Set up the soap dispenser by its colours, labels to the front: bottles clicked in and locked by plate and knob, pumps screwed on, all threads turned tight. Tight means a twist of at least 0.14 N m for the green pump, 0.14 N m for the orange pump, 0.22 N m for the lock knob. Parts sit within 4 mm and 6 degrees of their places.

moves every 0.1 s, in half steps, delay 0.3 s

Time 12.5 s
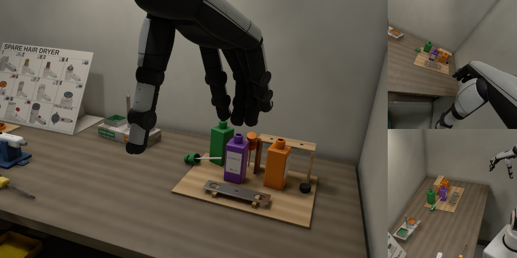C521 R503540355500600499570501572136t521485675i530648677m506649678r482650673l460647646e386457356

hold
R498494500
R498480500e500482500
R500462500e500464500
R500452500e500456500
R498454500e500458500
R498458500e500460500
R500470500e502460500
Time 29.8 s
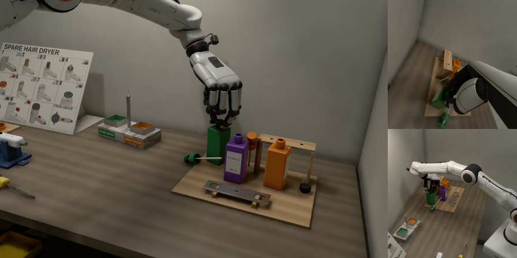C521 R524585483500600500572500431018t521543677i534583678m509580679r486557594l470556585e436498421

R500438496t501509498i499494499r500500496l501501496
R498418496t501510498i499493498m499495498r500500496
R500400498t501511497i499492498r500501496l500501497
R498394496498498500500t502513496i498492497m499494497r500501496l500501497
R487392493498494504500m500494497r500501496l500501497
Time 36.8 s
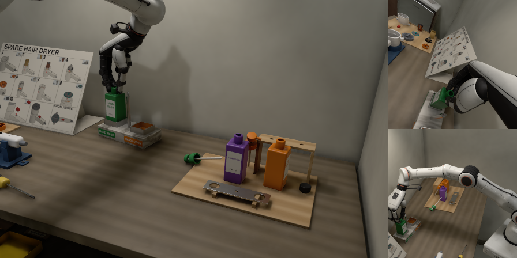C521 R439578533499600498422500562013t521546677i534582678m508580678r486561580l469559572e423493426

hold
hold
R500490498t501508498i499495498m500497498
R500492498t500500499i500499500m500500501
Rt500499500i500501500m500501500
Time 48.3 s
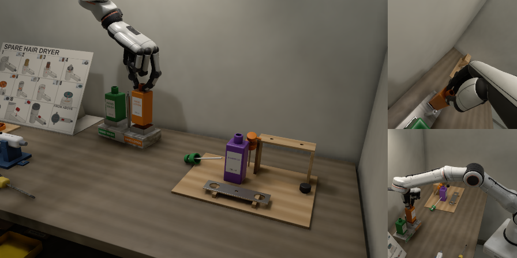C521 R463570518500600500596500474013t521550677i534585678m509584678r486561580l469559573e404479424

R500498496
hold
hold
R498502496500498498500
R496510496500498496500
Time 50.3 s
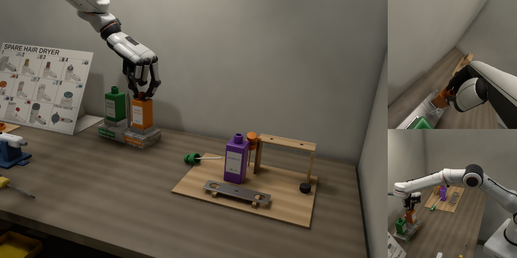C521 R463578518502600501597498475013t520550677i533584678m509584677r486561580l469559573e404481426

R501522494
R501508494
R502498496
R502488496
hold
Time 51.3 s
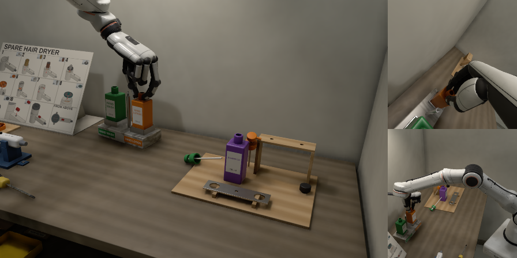C521 R463577518502600500597498475013t521550676i534584679m509584678r486561580l469559573e404481425

R502492496t501508498i499496499m500496499
Rt499500500i500499500m500500501
Rt500499500i500501500m500501500
R500490496t500499499i500502499m500502499
R500488498t500499499i500503499m500503499
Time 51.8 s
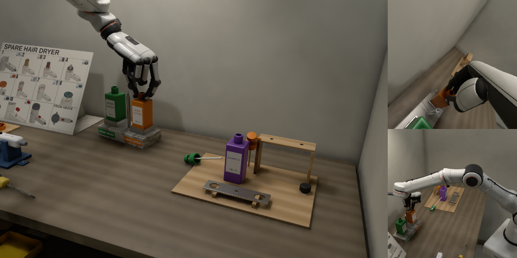C521 R463577518502600500597498475014t521549677i534584679m509584678r486561580l469559573e404481425

R500484498t500498500i500503500m500503500
R500478496t500492500i500508500m500508500r500499502l501498503
R500470496t500488500i500512500m500512500r500497509l501497505
R500458498t501489500i500511500m500511500r500499507l501497507
R500452498i500506500m500506500r500499504l500499504
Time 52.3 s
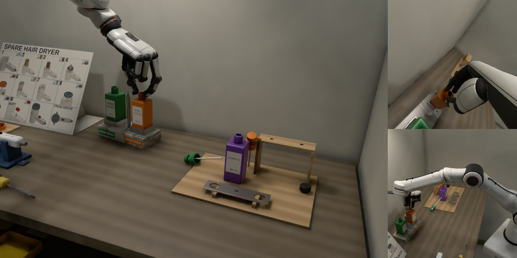C521 R463574518502600500597498475021t521546676i534588678m509588678r486561580l469559573e404480425

R500462496r500500503l500500502
R500478496t500499500l501500502
R500490498r500500503l501500502
R500494498r500500503l501500502
Rr500500503l500500503
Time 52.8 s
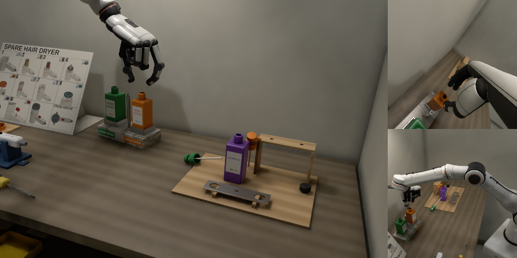C521 R463565518502600500597498474046t521533677i534600678m509600678r486558589l469556580e404477423

Rr500499502
hold
Rt500495501i499507502m500494497
Rt500480503i496523503m498476481
Rt500465502i495537501m499463454r500500501
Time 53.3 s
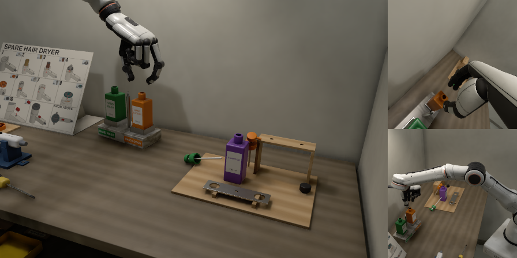C521 R463564518502600500597498475046t521533676i534600678m509600678r486558593l469556584e404477423

Rt500461498i493537497m500473447l501500501
Rt500472496i491523495m502489458
Rm501498475
Rm501499487
Rt500498500m500500494
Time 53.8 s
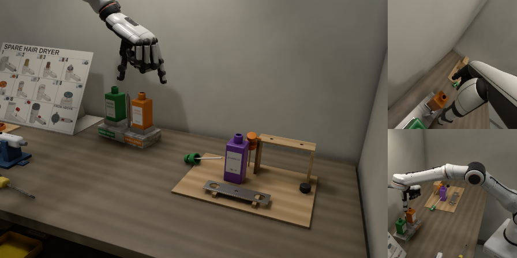C521 R463564518502600500597498475089t521493678i527643678m508562624r486557594l470556585e404477423

hold
hold
R500480496t500509502i500498501
R500460496t500514502i500492502
R500434496t500515501i500489502
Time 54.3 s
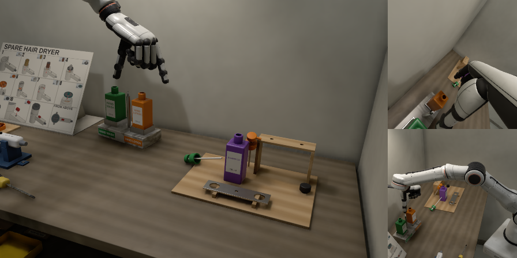C521 R463564518502600500597498475100t521484675i522648676m509562606r486557594l470556585e404477423

R500418498t500511500i500490500
R500402498t500509499i500495498
R503394494498498502500t500511500
R514398483495492509500t500512500i500495499
R531416469490484519500t500512500i500490500
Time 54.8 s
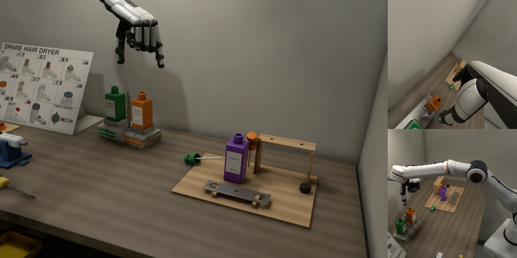C521 R463548518502600500597498474073t522502677i522632680m509562606r486557594l470556585e403475421

R554464449485472532500t500510500i500488500
R572514433480462542500t500509500i500488500
R580540426482458546500t500508500i500488500
R576548429490458543500t500501500i500490500
R573546425498458540500t500502500i500495500
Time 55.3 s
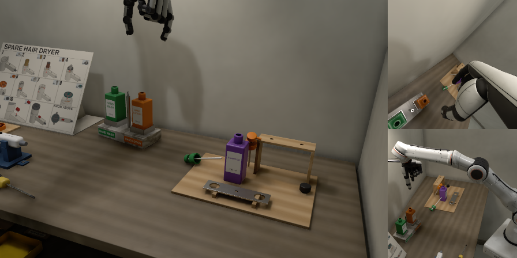C521 R470530509485598489599514490049t522520677i522619678m509562606r486557594l470556585e409474418

R571546423503460538500
R573546423509460535500t500508499i500493499m500500497r500500497l500500498
R571546425515462531500t500501500i500499500m500500499r500499500l500499500
R571546423522464526500m500500501
R569546419526466524500r500500501l500500501
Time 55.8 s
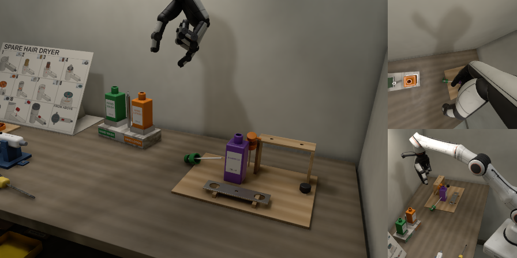C521 R489542488456585471582551526038t522525677i522608678m509562606r486557594l470556585e428478412

R569544419530468517500m500500501
R567544422533472511500
R565544420537476505500
R567544418540478500500
R567542416542480494500
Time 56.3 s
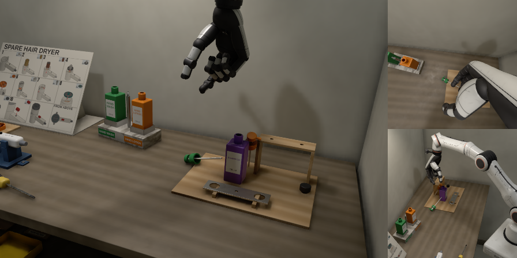C521 R508555468447580472553557562037t522526677i522607678m509562606r486557594l469555585e444481400

R563544416539484488500
R561544416538488480500
R559548418538492476500
R550562427532496479500
R539582442525498484500
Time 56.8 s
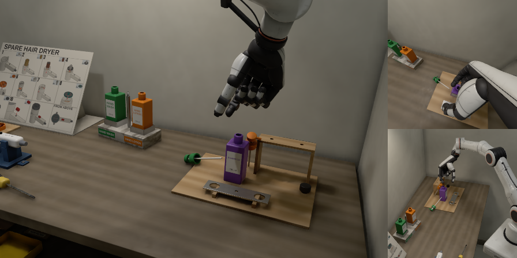C521 R526568447454588492539528588037t522526677i522607678m509562606r486557594l469555585e453480384

R521598468515498489500
R507606485
R498600498
R496584500500502498500
R496560500
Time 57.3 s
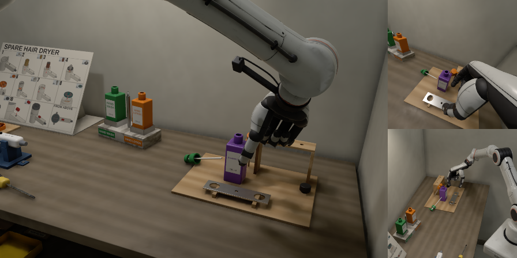C521 R538589433467594513537500593037t522526677i522607678m509562606r486557594l469555585e460484372

R494536501
R494516503
hold
hold
hold
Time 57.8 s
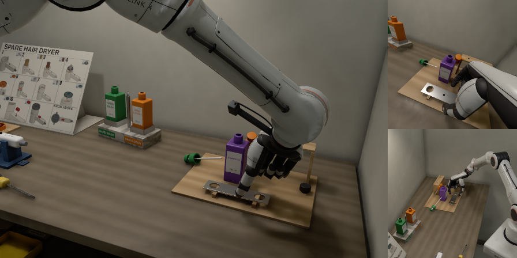C521 R538607433468594513537500593037t522526677i522607678m509562606r486557594l469555585e465493373

hold
hold
R496498502
hold
R496498500
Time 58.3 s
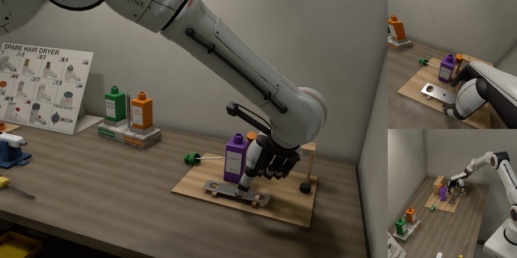C521 R538607433468594513538500593037t522526677i522607678m509562606r486557594l469555585e465493373

hold
hold
R494504501
R492512503
R490520505
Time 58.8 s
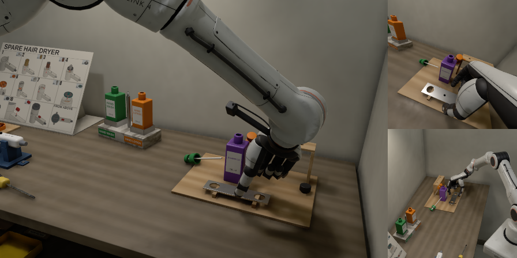C521 R538607434468594513538500593037t522526677i522607678m509562606r486557594l469555585e465493373

R488524505500498500500
R488522503
R490516503
R494508501
hold
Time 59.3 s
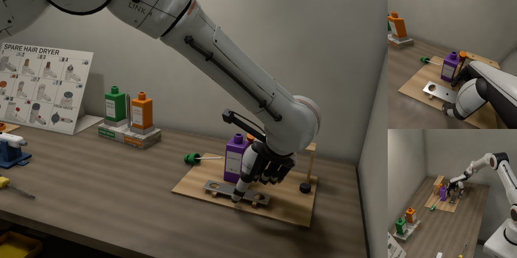C521 R536612435468594512537500593037t522526677i522607678m509562606r486557594l469555585e465495374

Ri499500500
hold
hold
Rt499499500
hold
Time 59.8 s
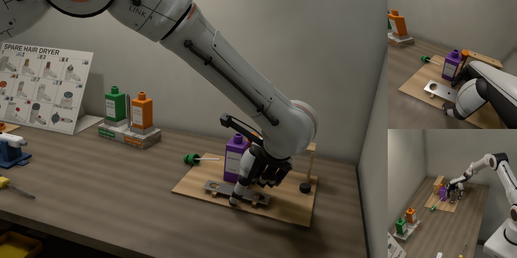C521 R535614435468594512537501593037t522526677i521607678m509562606r486557594l469555585e465495374

hold
hold
hold
Rt498499500
hold
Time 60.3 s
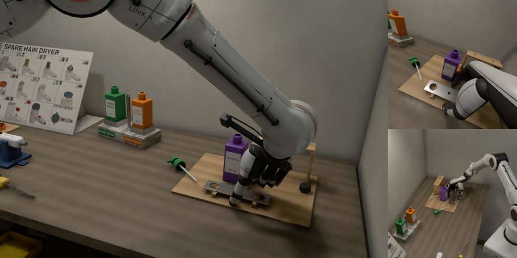C521 R535614435468594512537501593037t522526677i521608678m509562606r486557594l469555585e465495374

hold
hold
hold
Rt499499500
hold
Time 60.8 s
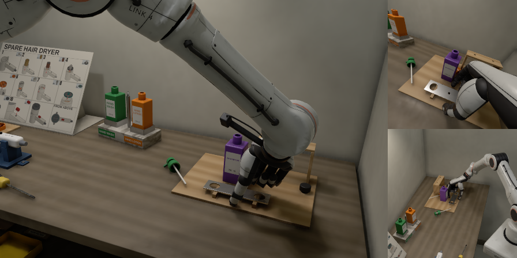C521 R535614435468594512537501593037t521526677i521608678m509562606r486557594l469555585e465495374

hold
hold
hold
Rt500499500
hold
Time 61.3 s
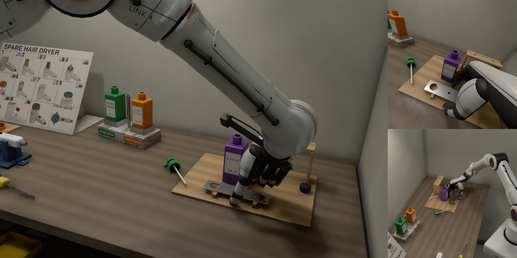C521 R535614435468594512537501593037t521526677i521608678m509562606r486557594l469555585e465495374

hold
Rt500503500i500496500
Rt500505500i500495500
Rt500505500i500495500
Rt500505500i500495500
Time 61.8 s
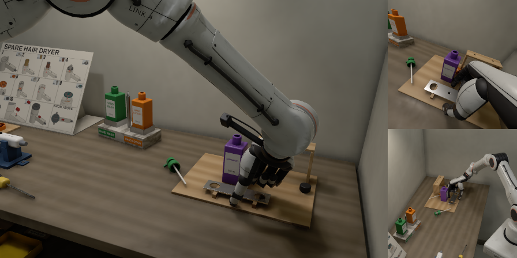C521 R535614435468594512537501593037t521526677i521607678m509562606r486557594l469555585e465495374

Rt500505500i500495500
Ri500495500
Rt500505500i500494500
Rt499505500i499494500
Rt499505500i499494500
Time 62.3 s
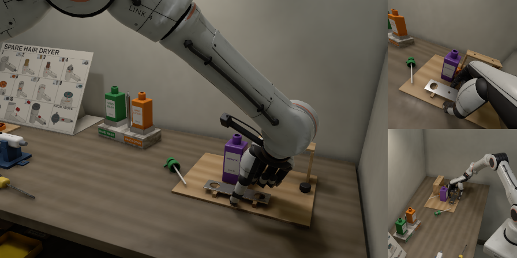C521 R535614435468594512537501593028t522531677i522600678m509562605r486557594l469555585e465495374

Rt499505500i500493500
Rt500505499i501494499
Rt500512497i502488496m500500496r500501497l501501497
Rt501519495i503482494m500499495r500500496l501501496
Rt501520495i503482495m500500495r500500496
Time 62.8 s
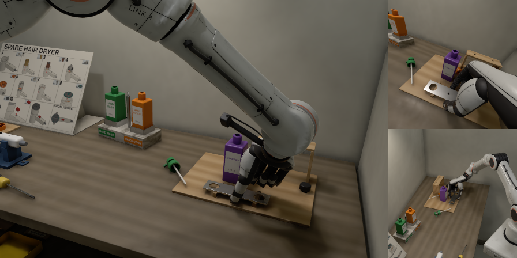C521 R535614435468594512537501593022t522535677i521595679m509562605r486557594l469555585e465495374

Rt501520495i502482495m500500495r500500496l501501496
Rm500500496r500500496
Ri502481495m500500496r500500496l501501497
Rt500516497i502484496m500500496r499501496l500501497
Rt500510498i501489498m500500496r499501496l500501497
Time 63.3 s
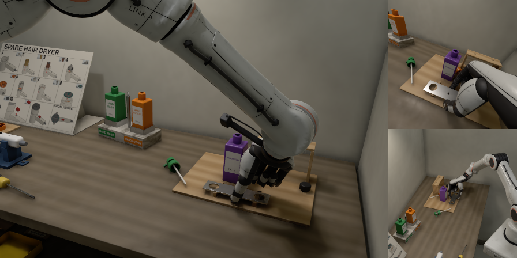C521 R535614435468594512537501593020t522536676i522593678m509562598r486557588l470557579e465495374

Rt500509498i501490498m500500496r500501496l500501497
Rt500511498i502488497m500501496r500501497l500501497
Rt500513497i502486496
Rt501515497i503484496m500502498r499502498
Rt501517496i503482495l500500499
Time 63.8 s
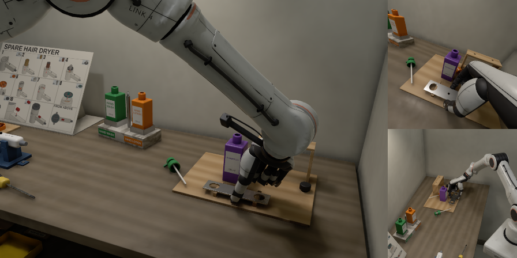C521 R535614435468594512537500593021t522536677i521594678m509562592r486558582l469559574e465495374

Rt501519496i503481495r499502499
Rt501519495
R498496498
R499484490
R500464482t501513497i502486496r500501499
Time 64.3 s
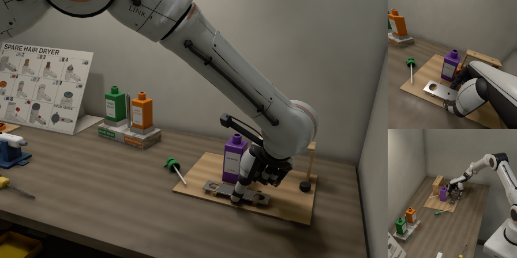C521 R535614435468594512537501593021t522536677i522593678m509564589r485560580l469559572e465495374

R500434480t501511498i501488497
R499412484t501509498i501490497
R497396492t501512498i501488497
R492392505t501514497i502486497
R476396524498500502500t501516496i502485496
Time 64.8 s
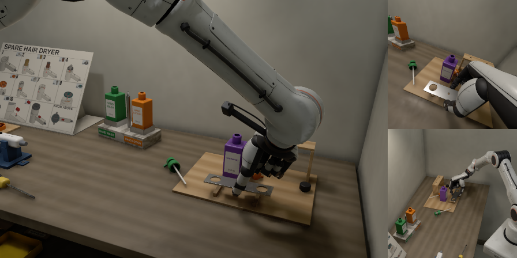C521 R535604431468594513537500593022t522536677i521594678m509564589r485561579l469559572e463491372

R458412544498502502500t501518496i503483496
R440440564t501520496i503481495
R429464577500502502500
R425480583500504502500
R423484583500504500500t502519495
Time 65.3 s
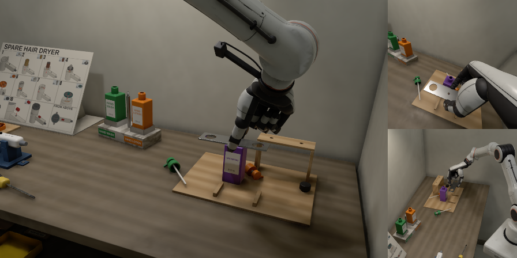C521 R529578438468594513538501592021t522536676i521594678m509564589r485561579l469559572e453475372

R423486581502504500500
R425486581502504500500
R423486583
R423486581500504500500
R425486579
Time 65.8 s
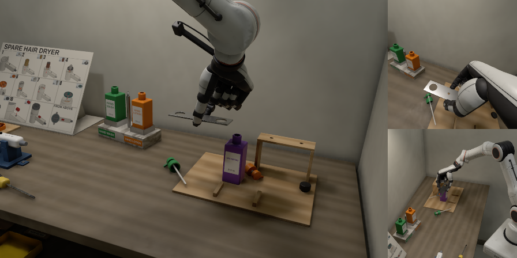C521 R509574460469594514541501591021t522537677i521594678m509564589r485561579l469559572e439465379

R425486581502504500500
R425486581502504500500
R425486581502504500500
R425484581502504500500
R425486579502504500500
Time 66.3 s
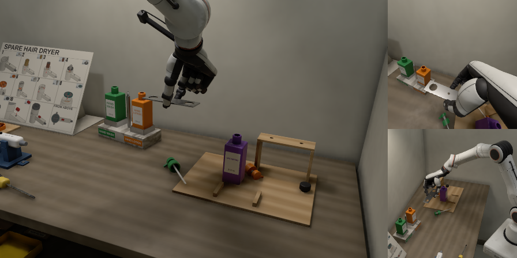C521 R488571484469594514545501590021t522537677i521594678m509564589r485561579l469559572e428460386

R425486579502504500500
R427486579502504500500
R425484581502504500500
R429490577502504500500
R443510561
